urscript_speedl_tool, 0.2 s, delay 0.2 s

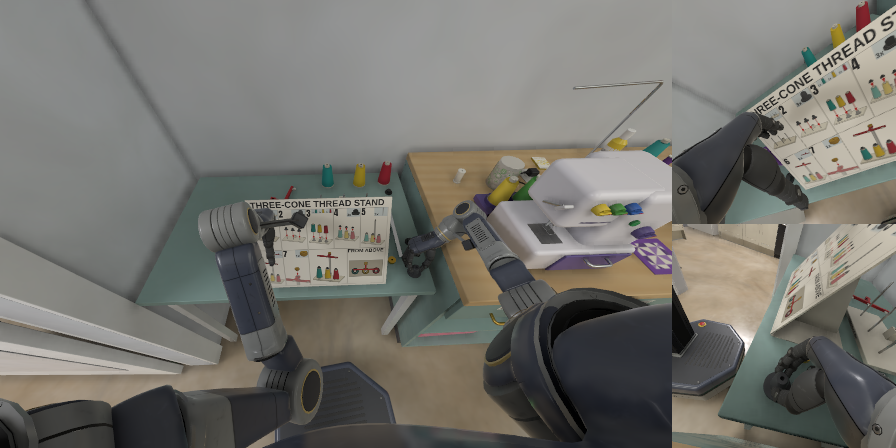R 271 690 359, -3 94 -34, -99 0 10, 18, tips 16 29 124, 24 61 126, 6 63 126, -10 41 63, -21 39 57. L -165 477 323, 0 100 0, 16 0 -99, 96, tips 15 12 123, 21 -106 124, 4 -106 125, -13 -107 122, -28 -104 102. Base. Camera 719, 0 78 62, 100 0 0

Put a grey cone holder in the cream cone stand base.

speedl(in_tool([0.009, 0.001, -0.026, 0.00, 0.00, 0.00]), a=5) # right
rq_move(248) # right
set_thumb([0.000, 0.000, 0.000]) # right
set_index([0.000, 0.000, 0.000]) # right
set_middle([0.000, 0.000, 0.000]) # right
set_ring([0.000, 0.000, -0.008]) # right
set_little([-0.001, 0.001, -0.006]) # right
speedl(in_tool([-0.030, 0.006, 0.010, -0.01, -0.01, -0.09]), a=5) # left
rq_move(12) # left
set_thumb([0.000, -0.038, 0.005]) # left
set_index([0.000, 0.040, 0.005]) # left
set_middle([0.000, 0.040, 0.000]) # left
set_ring([0.000, 0.040, 0.000]) # left
set_little([0.000, 0.030, 0.017]) # left
set_base([0.000, 0.000, 0.00])
